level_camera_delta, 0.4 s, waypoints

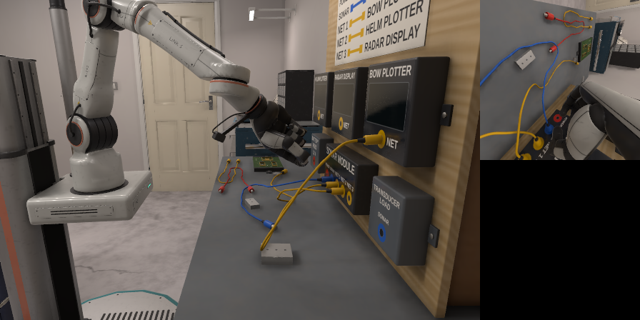R 172 198 767, 78 57 -25, 5 33 94, 14, tips 25 41 154, 25 91 156, 9 61 100, -14 59 87, -31 56 79. Base. Camera 1175, 0 23 97, 100 1 0

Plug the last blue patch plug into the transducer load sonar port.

R452492481515528506501t499500500i500500501m500501505r500500505l501500504 B500500500
